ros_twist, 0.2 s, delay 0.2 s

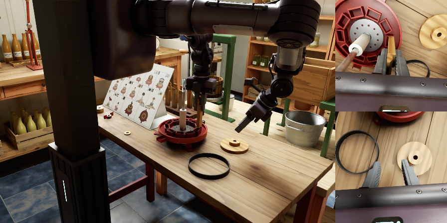R 371 -313 131, -15 54 -83, 97 26 0, 39. L 374 -125 153, 0 -1 -100, 27 -96 1, 13. Base. Camera -487 -757 564, 67 64 -38, 69 -73 1

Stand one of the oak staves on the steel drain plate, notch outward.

right_twist: {linear: {x: 0.001, y: 0.002, z: 0.000}, angular: {x: 0.00, y: 0.00, z: 0.00}}
right_gripper: {position: 0.039}
left_twist: {linear: {x: -0.002, y: -0.001, z: -0.001}, angular: {x: 0.00, y: 0.00, z: -0.02}}
left_gripper: {position: 0.000}
cmd_vel: {linear: {x: 0.000, y: 0.000}, angular: {z: 0.00}}
